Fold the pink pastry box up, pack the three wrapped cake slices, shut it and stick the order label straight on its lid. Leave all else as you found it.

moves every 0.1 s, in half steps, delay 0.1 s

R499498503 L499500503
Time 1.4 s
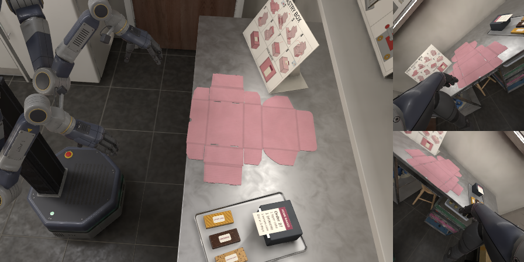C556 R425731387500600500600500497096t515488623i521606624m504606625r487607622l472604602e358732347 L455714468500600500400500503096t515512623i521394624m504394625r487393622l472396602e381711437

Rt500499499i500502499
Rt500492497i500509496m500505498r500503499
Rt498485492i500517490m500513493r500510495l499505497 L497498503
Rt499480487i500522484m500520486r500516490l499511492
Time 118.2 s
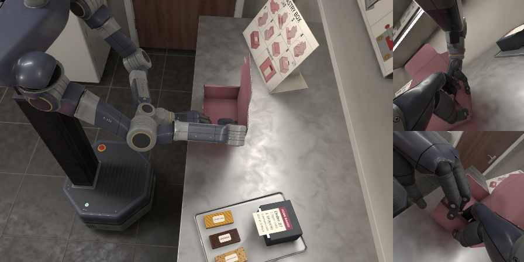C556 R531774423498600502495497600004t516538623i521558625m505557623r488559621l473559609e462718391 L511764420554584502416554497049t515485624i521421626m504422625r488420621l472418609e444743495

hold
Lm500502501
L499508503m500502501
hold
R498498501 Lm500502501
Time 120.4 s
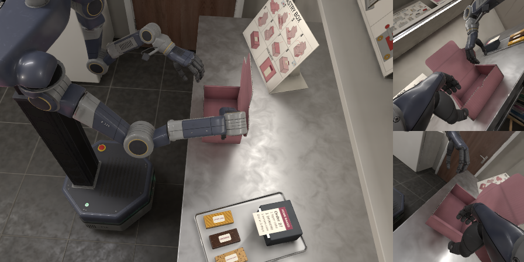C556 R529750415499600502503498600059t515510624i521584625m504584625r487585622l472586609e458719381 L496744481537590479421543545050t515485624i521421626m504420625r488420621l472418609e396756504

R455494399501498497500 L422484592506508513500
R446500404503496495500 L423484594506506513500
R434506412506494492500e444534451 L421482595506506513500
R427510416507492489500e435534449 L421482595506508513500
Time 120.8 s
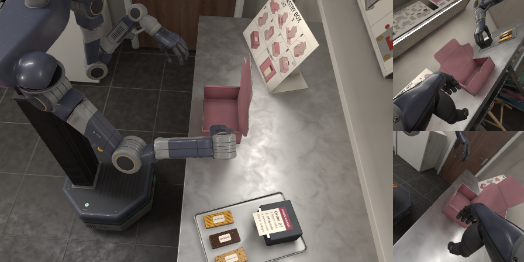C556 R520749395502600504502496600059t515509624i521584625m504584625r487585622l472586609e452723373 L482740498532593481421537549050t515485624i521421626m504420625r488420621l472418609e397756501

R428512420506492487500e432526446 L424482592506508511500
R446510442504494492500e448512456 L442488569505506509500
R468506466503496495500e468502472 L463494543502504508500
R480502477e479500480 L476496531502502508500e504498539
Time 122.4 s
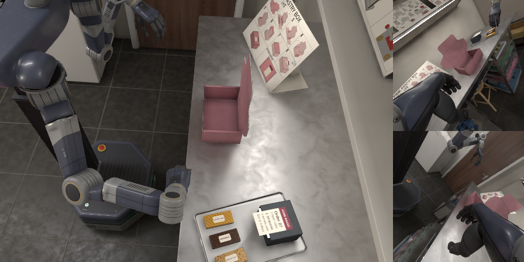C556 R491754361518597515489487599059t515509624i521584625m504584625r487585622l472586609e420729350 L459735526521597485422525557050t515485624i521421626m504420625r488420621l472418609e398754524

hold
R496496499
hold
L499500503
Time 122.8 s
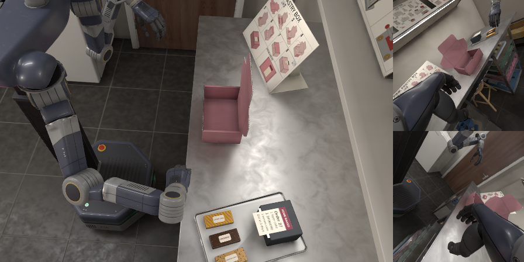C556 R491754361518597515489487599059t515509624i521584625m504584625r487585622l472586609e420729350 L459735526521597485422525557050t515485624i521421626m504420625r488420621l472418609e398754524

hold
hold
B501499501
B503492504
B507480509
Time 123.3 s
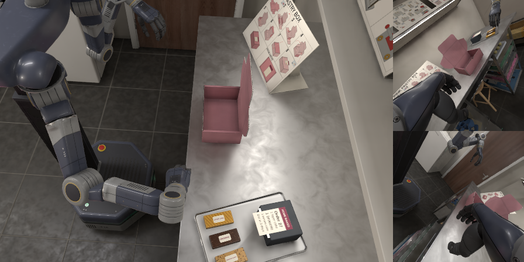C556 R491754361518597515489487599059t515509624i521584625m504584625r487585622l472586609e420729349 L459735526521597485422525557050t515485624i521421626m504420625r488420621l472418609e398754524

B512468514
B516458518
B519450522
B521445525
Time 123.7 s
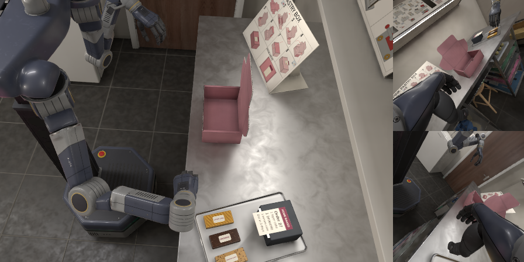C556 R499753353517597515485488598059t515509624i521584625m504584625r487585622l472586609e429728338 L460735517521597486420526554050t515485624i521421626m504420625r488420621l472418609e399754511

B522443526
B522443526
B521446525
B518452522
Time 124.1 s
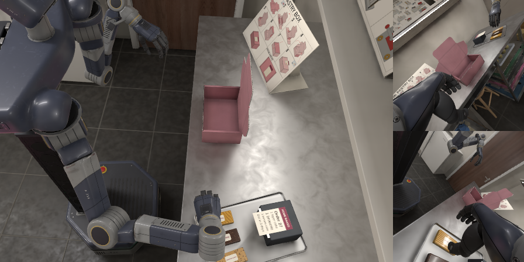C556 R517754334516597517477487596059t515509624i521584625m504584625r487585622l472586609e451729312 L464735494522597488415525546050t515485624i521421626m504420625r488420621l472418609e404754481

B515460518
B511470513
B507481508
hold
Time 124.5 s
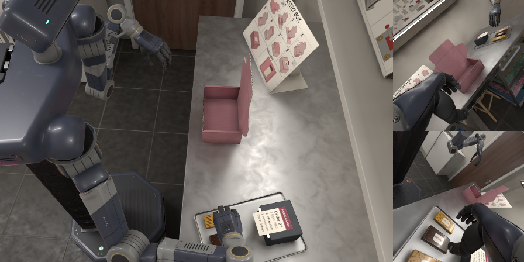C556 R528754325515597518472487595059t515509624i521584625m504584625r487585622l472586609e460729302 L467734482523597489413525542050t515485624i521421626m504420625r488420621l472418609e407754470

hold
hold
hold
hold
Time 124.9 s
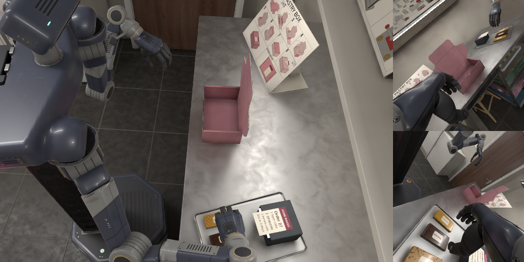C556 R528753325515597517472487595059t515509624i521584625m504584625r487585622l472586609e461729301 L467735482523597489413526542050t515485624i521421626m504420625r488420621l472418609e408754468

hold
hold
hold
hold
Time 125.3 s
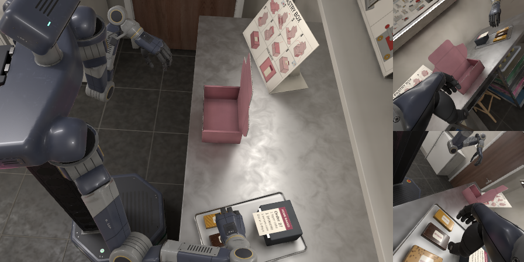C556 R529754324515597518472487595059t515509624i521584625m504584625r487585622l472586609e461729301 L468735481523597489413525542050t515485624i521421626m504420625r488420621l472418609e408754468

hold
R501530502t500504500i500496500m500495500r500495500l500496500e492500494
R502560506499502498500t501510500m500498500e484508497
R502568506t500504500i500497500m500497500r500497500e485516507
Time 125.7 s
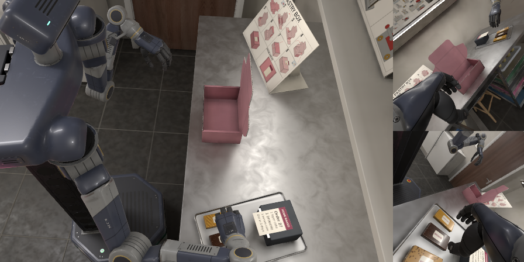C556 R529756325515597517471487595058t515510624i521583625m504584625r487584622l472586609e461729300 L467735482523597489413525542050t515485624i521421626m504420625r488420621l472418609e408754468

R501562504499502498500t500509500i500496500m500498500r500499500e492516513
R499550504t500498500i500499500
R499538503499500498500m500499500
R498534501i500501500
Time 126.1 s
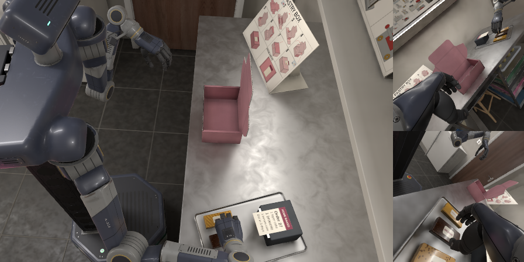C556 R530771326516597517473488595047t515517624i521579625m504580625r487581622l472582609e458732303 L467735481523597489413525542050t515485624i521421626m504420625r488420621l472418609e408754468

R497532499
R498520501
hold
hold
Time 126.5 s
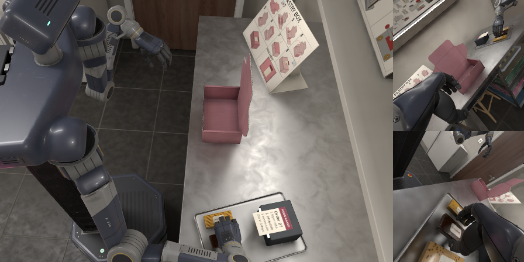C556 R530777326517597517473488595050t515514624i521579625m504580625r487581622l472582609e458733304 L467735481523597489413525542050t515485624i521421626m504420625r488420621l472418609e408754468

hold
R498500501t500508500i500492500m500492500r500491500l500491500
R498504501t500502500i500499500m500499500r500494500l500494500
R498504501t500506500i500497500m500499500r500494500l500494500
R498504501t500499500m500500501r500495500l500496500
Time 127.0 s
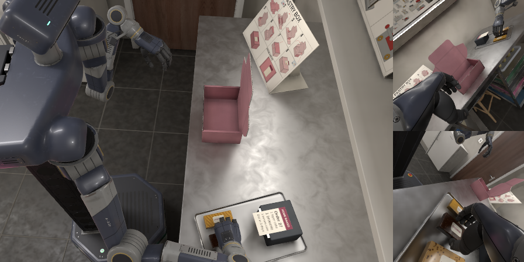C556 R530777326517597517473488595043t515518624i521576626m504575625r487575622l472576609e458733304 L467735481523597489413525542050t515485624i521421626m504420625r488420621l472418609e408754468

Rt500504500i500496500m500497500
Rt501509499i500493499m500496499
Rt501513499i500492499m500496499
R498502501t501513498
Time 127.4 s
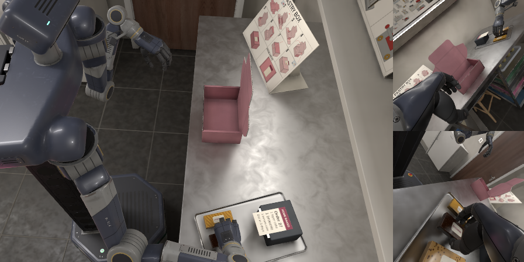C556 R530778326517597517473488595041t515519624i521575625m504575625r487570622l472572609e458733304 L467735481523597489413525542050t515485624i521421626m504420625r488420621l472418609e408754468

Rt501513498i500493499m500496499r500498500l500498500
Ri499492499m500495499r500497499
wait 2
R498484501
R498460501
R498424501t501509499i500494499m500497500
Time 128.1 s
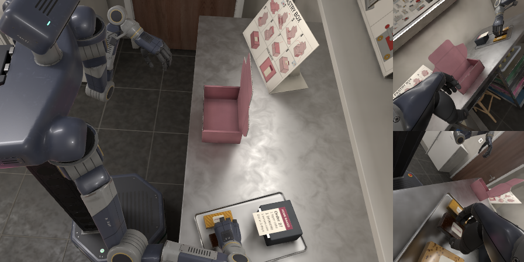C556 R530775326517597517472488595041t515519624i521574626m504575625r487568621l472571609e458733304 L467735481523597489413525542050t515485624i521421626m504420625r488420621l472418609e408754468

R497398505e508476479
R498396526500502500500e510474480
R498414553500504500500t500511498e510476484
R500450584502504499500t500512498i500493499e509494501
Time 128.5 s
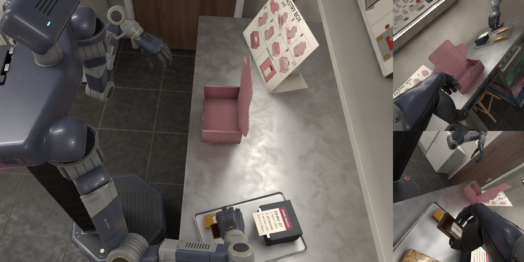C556 R530755330517597516474489596041t515519624i521574626m504575626r487567621l472571609e459729300 L467734481523597489413525542050t515485624i521421626m504420625r488420621l472418609e408754468

R503482606502506499500t501514498i500492499m500496499e511514520
R502496617503508501500e514522529
R502498617502508499500t501512498i500493499e517520532
R501498615502508499500t501513498i500492499e519516534
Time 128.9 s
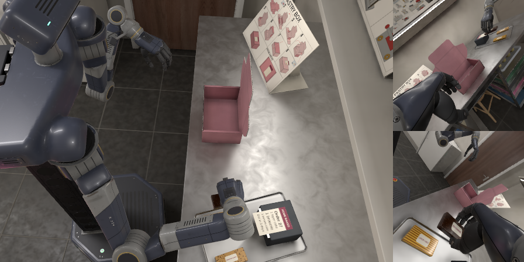C556 R531751353517597516479488597040t515519624i521575626m504575626r487567621l472571609e462730303 L467735481523597489413525542050t515485624i521421626m504420625r488420621l472418609e408754468

R501498615502508499500e522518543
R501500613500508500500e525518546
R501500613500508500500e529510543
R501498615502508499500e532502540
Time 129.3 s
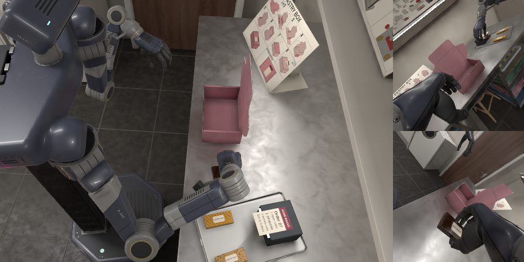C556 R531751378518597515485488598040t515519624i521575626m504575626r487567621l472571609e467734312 L467735481523597489413525542050t515485624i521421626m504420625r488420621l472418609e408754468

R501498615501508497500e534498541
R503500613501508497500e537496545
R503500613502508499500e541492550
R503498613502508499500e542486554
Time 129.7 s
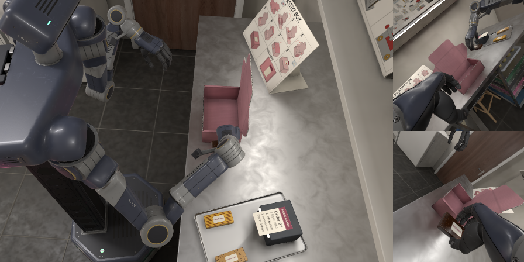C556 R532751407519597514491487599040t515519624i521575626m504575626r487567621l472571609e478733324 L467735482523597489413525542050t515485624i521421626m504420625r488420621l472418609e408754468

R503498613501508497500
R503500613501508497500
R503500615502508499500
R503498615502508499500
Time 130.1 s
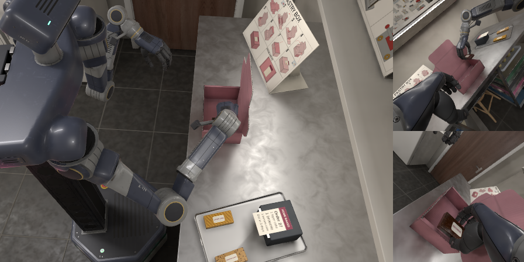C556 R533751429520597514496487599040t515519624i521575626m504575626r487567621l472571609e484730335 L467735482523597489413525542050t515485624i521421626m504420625r488420621l472418609e408754468

R503498613501510497500
R504502610501510497500e526466582
R505512606501508497500
R504546577
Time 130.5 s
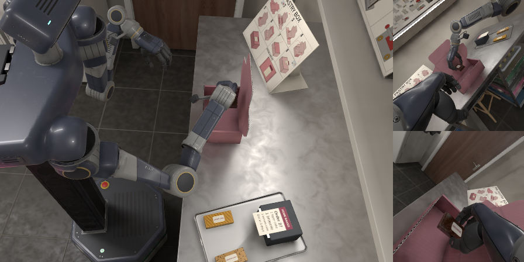C556 R534752455521597513503486599040t515519624i521575626m504575626r487567621l472571609e491724353 L467735482523597489413525542050t515485624i521421626m504420625r488420621l472418609e408754468

R503580541501504497500
R502584514
R502570499
R502556493500500500500
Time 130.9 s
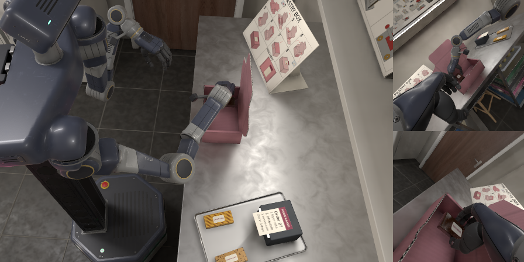C556 R534767464522597512505486599040t515519624i521575626m504575626r487567621l472571609e489725363 L467735482523597489413525542050t515485624i521421626m504420625r488420621l472418609e408754468

R499548496t500508499i499493499m501497499
R499534498
R499524496
R499512496t500509498i500494499
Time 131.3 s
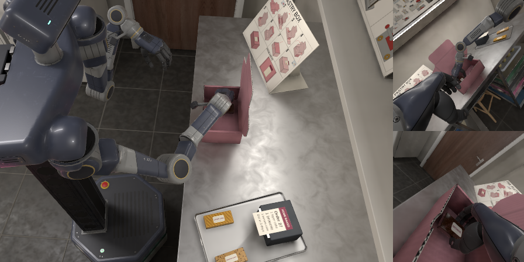C556 R534777464521597512505486599041t515519625i521574626m504575626r487567621l472571609e486728364 L467735482523597489413526542050t515485624i521421626m504420625r488420621l472418609e408754468

hold
Rt500511498
Rt501512498i500493498m500496499
Rt501513498i500492498
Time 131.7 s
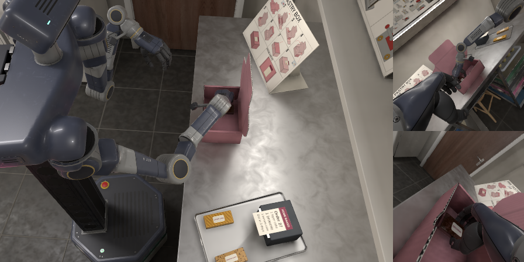C556 R534778464521597512505486599041t514519624i521575626m504575626r487567621l472571609e486728365 L467735482523597489413526542050t515485624i521421626m504420625r488420621l472418609e408754468

hold
L499498496
hold
hold
hold
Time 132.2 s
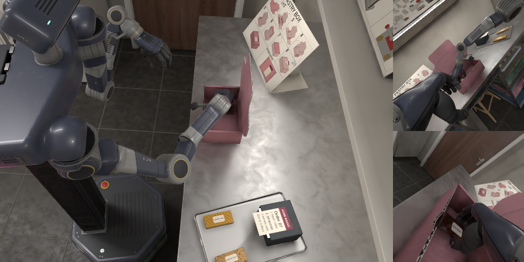C556 R534778464521597512505487599041t515519624i521575625m504575625r487567621l472571609e486728365 L467735482523597489413526542050t515485624i521421626m504420625r488420621l472418609e408754468

Rt501507499i500496499m500498499
Rt500501500i500499500m500499500
Rt500498500i500502500m500502500r500502500l500502500
Rt500497500i500503500m500503500r500503500l500503500
Rt500496500i500503500m500504500r500504500l500504500
Ri500502500r500503500l500503500
Rt500496500m500501500
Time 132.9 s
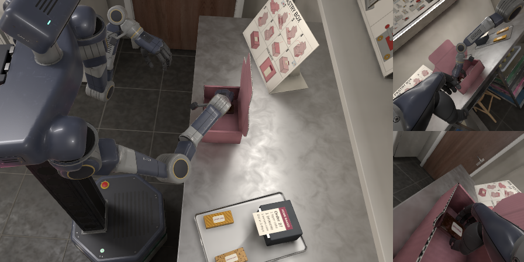C556 R534778464521597512505486599046t514518624i521578625m504579626r487571621l472574609e486728365 L467735482523597489413526542050t515485624i521421626m504420625r488420621l472418609e408754468

Rt500495500
hold
Rt500495501
R499488496
R499466496t501495501e512488492
R497434499t501500500r500506500l500505500e520478489
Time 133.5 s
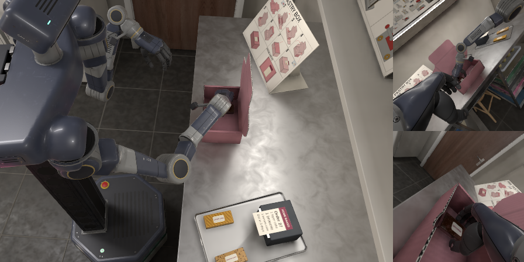C556 R534776464521597512505487599051t514512624i521579625m504580626r487572621l472575609e487727364 L467735482523597489413526542050t515485624i521421626m504420625r488420621l472418609e408754468

R497408497t501502500r500507500l500507500
R496398482
R495410453500498500500t500502500r500503500
R492438423498494501500
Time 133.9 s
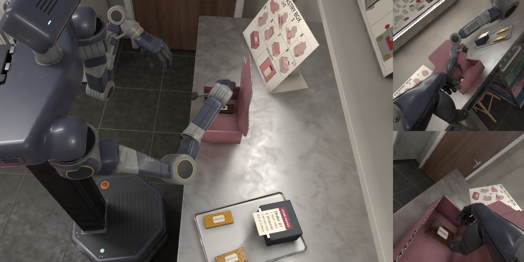C556 R534759462522597512505486599051t515513625i521579625m504580626r487578621l472581609e490723361 L467735482523597489413526542050t515485624i521421626m504420625r488420621l472418609e408754468

R490472398496492501500e494514424
R489496386496492501500e483524415
R488502384497492499500e471530417 L499500496
R488504384497492499500e465528423
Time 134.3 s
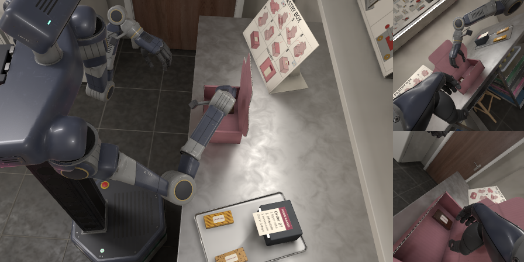C556 R532751442521597512500488599050t515514625i521579625m504580626r487579621l472582609e489726345 L467735481523597489413526542050t515485624i521421626m504420625r488420621l472418609e408754468

R488504384496492501500e462524428
R488504384496492501500e460520433
R488504384496492501500
R488504384496492501500
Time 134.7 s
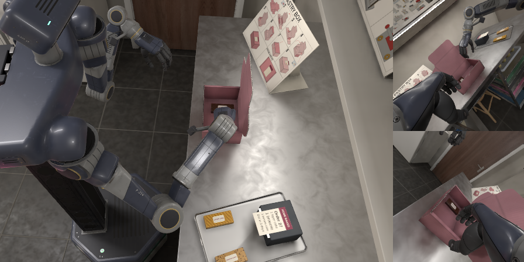C556 R530752417522597511495490599050t515514625i521579625m504580626r487579621l472582609e480732329 L467735481523597489413526542050t515485624i521421626m504420625r488420621l472418609e408754468

R488504384496492501500
R488502384496494501500
R488502384496494501500e457502453
R488504384496492501500
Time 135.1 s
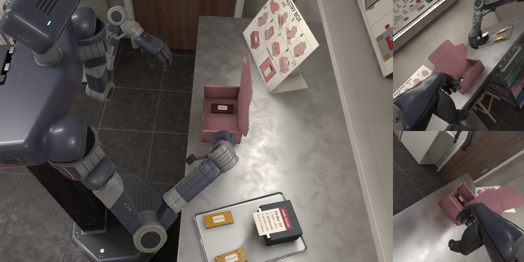C556 R528752391521597510490492599050t515514625i521579625m504580626r487579621l472582609e469736317 L467735481523597489413526542050t515485624i521421626m504420625r488420621l472418609e408754468

R488504384496492501500
R489504386496492501500
R490502385496492501500
R488502384496492501500e473486462
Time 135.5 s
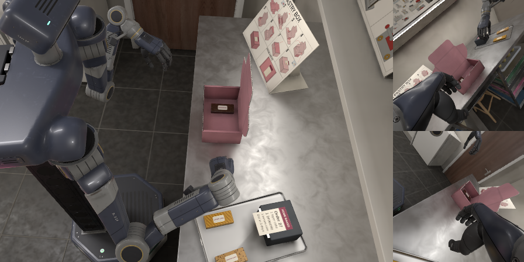C556 R525753363520598509483494598050t515514625i521579625m504580626r487579621l472582609e458736307 L467735481523597489413525542050t515485624i521421626m504420625r488420621l472418609e408754468

R488502384496492499500e473482462
R490502411e483486474
R495500459498498501500
hold
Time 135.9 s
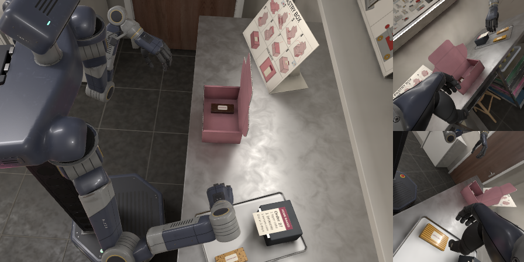C556 R523753343520598508479496598050t515514625i521579625m504579626r487579621l472582609e454734302 L467735481523597489413525542050t515485624i521421626m504420625r488420621l472418609e408754468

hold
R499500503
hold
hold
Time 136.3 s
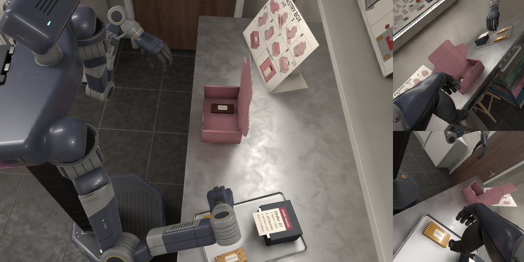C556 R523753342520598507479497598050t515514625i521579625m504579626r487579621l472582609e454733301 L468735481523597489413525542050t515485624i521421626m504420625r488420621l472418609e408754468

L496498501
hold
hold
hold
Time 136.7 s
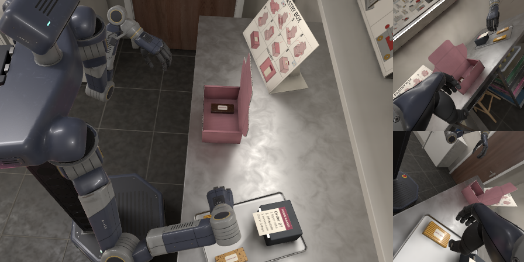C556 R523753342520598507479497598050t515514625i521579625m504579626r487579621l472582609e454733301 L467734481523597489413525542050t515485624i521421626m504420625r488420621l472418609e408754468

R501530497504498501500t500499500i500502500m500501500r500502500l500501500 L498500501
R507560496509498501500
R507568496509500501500
R506564498507500502500
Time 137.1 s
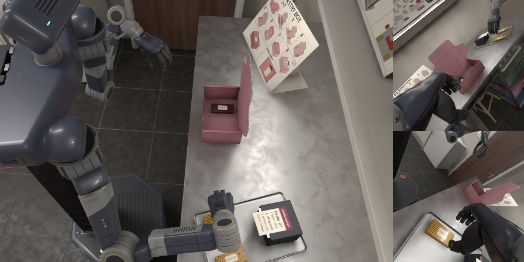C556 R525762341519598512478492597051t515514625i521580625m504580626r487581621l472583609e453735303 L467735481523597489413525542050t515485624i521421626m504420625r488420621l472418609e408754468

R502552499
R500540500502500499500
R498536501
R497532499e496502501
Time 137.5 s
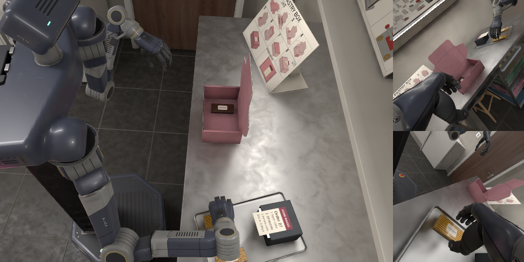C556 R525773341518597515478489597052t515514625i521580625m504580626r487581621l472583609e452739306 L467735481523597489413525542050t515485624i521421626m504420625r488420621l472418609e408754468

R498518501
hold
R498500501
hold
Rt500505500i500496500m500495500r500496500l500496500
R498500501t500512500i500488500m500488500r500488500l500488500
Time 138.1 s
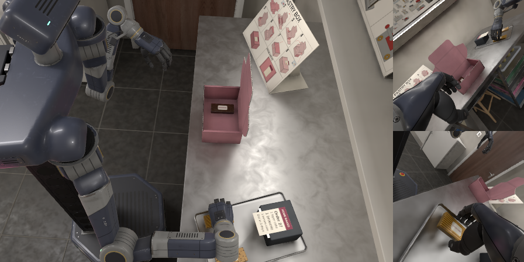C556 R525777341518597515478490597052t515514625i521580625m504580626r487581621l472583609e451739307 L467735481523597489413525542050t515485624i521421626m504420625r488420621l472418609e408754468

R498504501t500508500i500491500m500492500r500492500l500493500
R498506501t500505499i499498499m500499499r500494500l500495500
Rt501510498i499498499m500500499
Rt501514497i499496499m500499499
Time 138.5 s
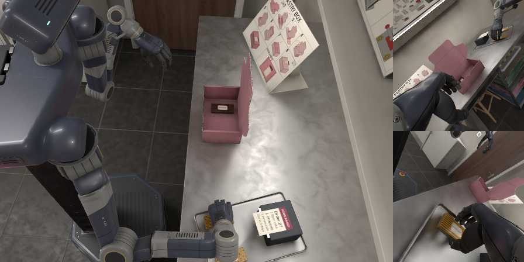C556 R525777341518597515478490597042t515518625i521575625m504575625r487572621l472574609e451739307 L467735481523597489413525542050t515485624i521421626m504420625r488420621l472418609e408754468

Rm500497499
R498504501i500493499m500495499r500499500l500499500
Ri500492499
hold
hold
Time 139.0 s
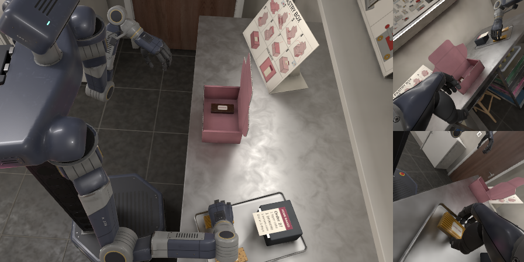C556 R525778341518597515478489597040t514520624i521576625m504576625r487570621l472573609e451739307 L467735481523597489413525542050t515485624i521421626m504420625r488420621l472418609e408754468

R498484501
R498462501
R498428501
R497402503
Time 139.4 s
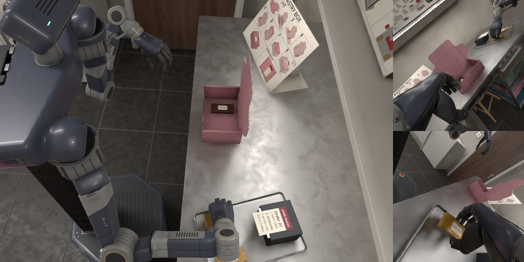C556 R525772341518597515478489597040t515520624i521575625m504575625r487570621l472572609e451739306 L467735481523597489413525542050t515485624i521421626m504420625r488420621l472418609e408754468

R499396521e527472481
R501410548500502500500e530476488
R504446578498506501500e530492507
R507480601498508501500e529504524
